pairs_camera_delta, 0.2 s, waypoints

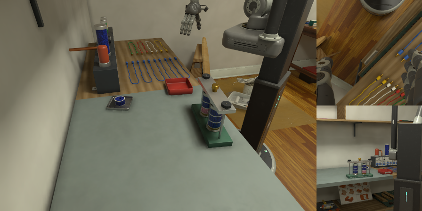R 244 -545 1439, 1 83 56, -66 43 -62, 152, tips 0 -92 176, 30 90 178, 0 90 178, -30 90 178. Base. Camera 548, -1 -83 -56

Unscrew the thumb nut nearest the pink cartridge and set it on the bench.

position x=+0 y=+0 z=+0 rotation rx=+0.2 ry=+0.0 rz=+0.0 thumb thumb_x=+0 thumb_y=+0 thumb_z=+0 index index_x=+0 index_y=+0 index_z=+0 middle middle_x=+0 middle_y=+0 middle_z=+0 ring ring_x=+0 ring_y=+0 ring_z=+0 | base forward=-1 left=+0 turn_left=+1.7
